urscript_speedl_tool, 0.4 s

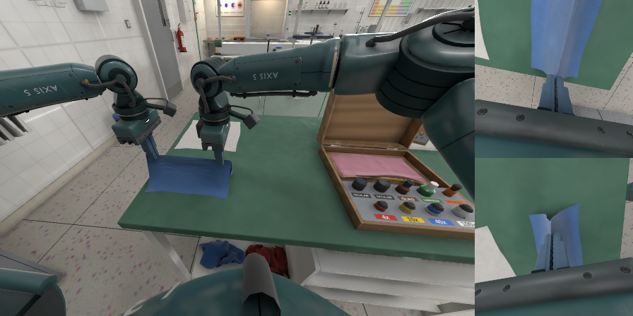R -47 285 332, 0 100 2, -11 2 -99, 2. L -243 284 356, -1 100 3, -12 3 -99, 2. Base. Head 6 40. Camera 1183, 0 64 76, 100 0 0

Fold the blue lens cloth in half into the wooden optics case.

speedl(in_tool([0.019, -0.038, -0.113, 0.14, 0.01, -0.02]), a=5) # right
rq_move(255) # right
speedl(in_tool([0.018, -0.031, -0.111, 0.14, -0.01, -0.04]), a=5) # left
rq_move(255) # left
set_base([0.000, 0.000, 0.000])
set_head([0.00, 0.00])
